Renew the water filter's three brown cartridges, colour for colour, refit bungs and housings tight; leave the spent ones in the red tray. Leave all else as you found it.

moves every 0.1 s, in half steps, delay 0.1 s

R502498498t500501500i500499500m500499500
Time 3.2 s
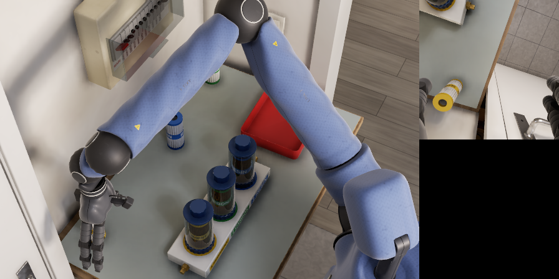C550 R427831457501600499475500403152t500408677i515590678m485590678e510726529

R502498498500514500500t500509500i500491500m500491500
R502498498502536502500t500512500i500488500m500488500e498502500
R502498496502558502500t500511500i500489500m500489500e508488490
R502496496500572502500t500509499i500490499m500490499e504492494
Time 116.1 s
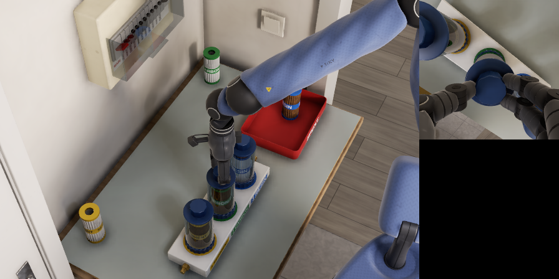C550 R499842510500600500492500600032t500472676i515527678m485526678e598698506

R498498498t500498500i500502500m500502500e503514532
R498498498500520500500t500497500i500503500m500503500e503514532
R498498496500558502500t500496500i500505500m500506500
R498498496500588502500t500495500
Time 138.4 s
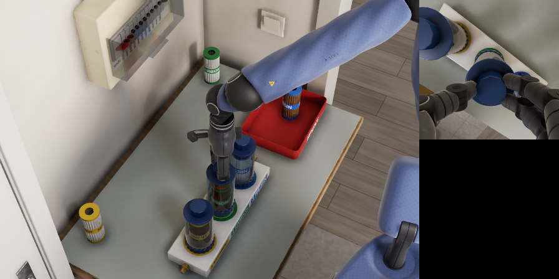C550 R498835509500600500495500600032t500473676i515528678m485527678e602701514

R502388498500518500500e536488493
R498382494500518500500e529478469
R500390490500518498500t500524490i500482494e522488484
R512416484500518498500e524496498
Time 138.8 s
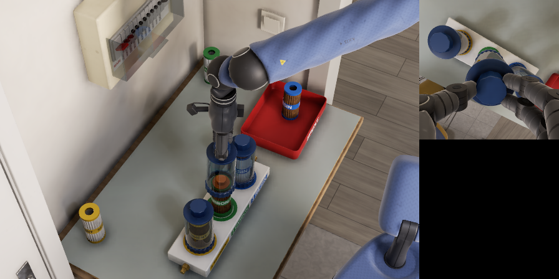C550 R499812509499600500508500600032t500473676i515528678m485527678e611699514

R530442475500518498500
R557466455500518498500
R581482434500518500500
R587510428500516500500
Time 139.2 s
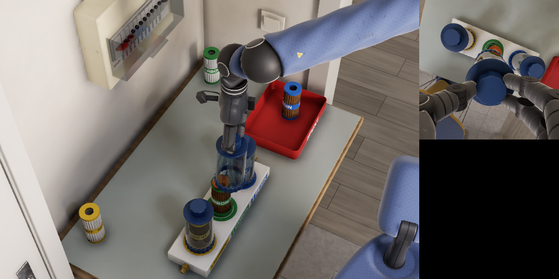C550 R507802503500600500521500598032t500473676i515528678m485527678e619698513

R581536434500516500500e553514529
R559570451498518498500e523522542
R537594465498518498500e495532552
R518612482498518498500e469538559
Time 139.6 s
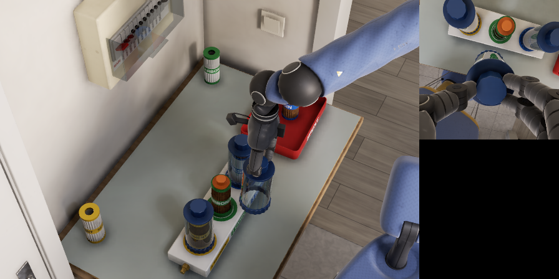C550 R522812491499600501533499594032t500473676i515528678m485527678e630700518

R506614490498516500500e455540557
R502614494498516500500e447542555
R502610494500518500500e443542549
R500598496500518500500e447540543
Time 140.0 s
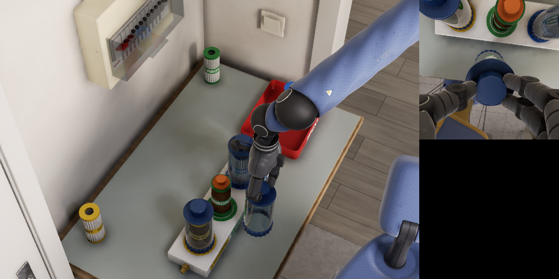C550 R524836489500600500545500590032t500473676i515528678m485527678e621708529

R500580496500516502500e455536535
R500558498e469526527
R500534498e482518516
R500512496
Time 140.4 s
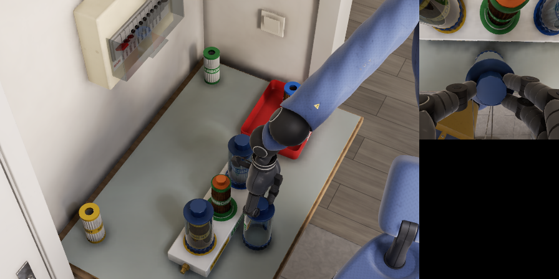C550 R524852489500600500553500585032t500473676i515528678m485527678e611714536

hold
R502504498t500525490i500481494m500479493
hold
Rt500519493i500485496m500484495
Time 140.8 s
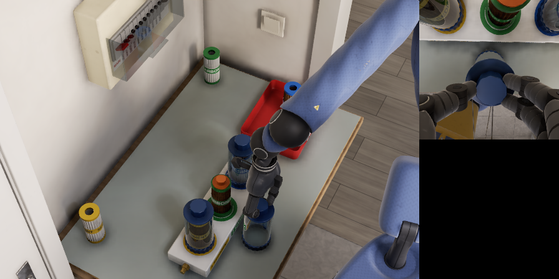C550 R524853489500600500552500585032t500473676i515528678m485527678e610715537

R502500496t500507498i500495499m500494499
R502498496t500499500i500501500m500501500
Rt500498500i500502500m500502500
R500494498t500497500i500503500m500503500
R500476498500502500500i500503500m500503500
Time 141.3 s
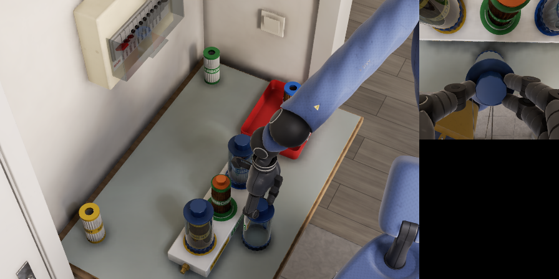C550 R524852489500600500552500585036t500471676i515530678m485529678e610715537

R498456498500506500500t500498500m500503500
R486448506502518498500
R468454519502530498500t500498500m500501500e500486484
R445466535502538498500e480494488
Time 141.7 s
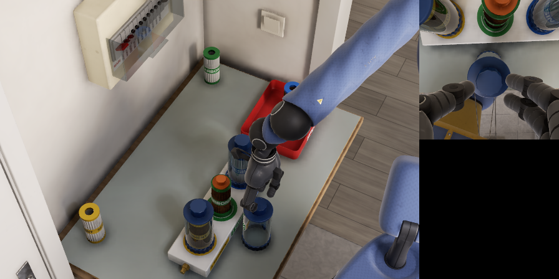C550 R522844491500600501560499580041t500468676i515532678m485532678e614713535

R431476549502540498500t500498500e464502495
R423484554502540498500e452508497
R425488554502538498500e448510497
R431494547504538498500e450512499
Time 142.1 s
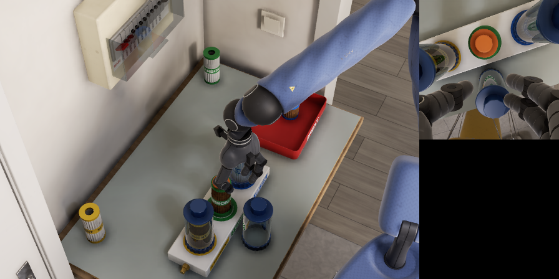C550 R508840502502600501580498560043t500466676i515532678m485532678e606712533

R443500539504538500500e452514501
R464512523504538500500
R484520510502536500500
R496514502502524500500
